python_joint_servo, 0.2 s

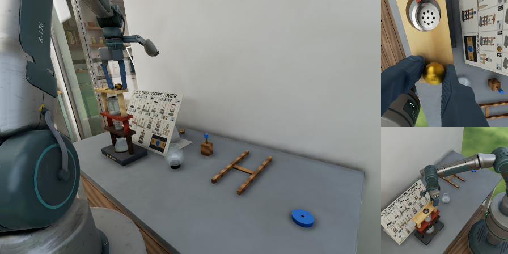R joints -35 25 80 0 74 162, 509 335 332, 0 1 -100, 80 -60 0, 31. Torso joints 84. Base. Camera -23 -320 423, 79 51 -34, 52 -85 -7
arm.servo_j([-0.608, 0.432, 1.400, 0.008, 1.297, 2.822])
arm.gripper.move(0.031)
torso.move(0.084)
base.move(0.000, 0.000, 0.000)

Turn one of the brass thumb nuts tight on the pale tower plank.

arm.servo_j([-0.610, 0.433, 1.399, 0.004, 1.299, 2.819])
arm.gripper.move(0.043)
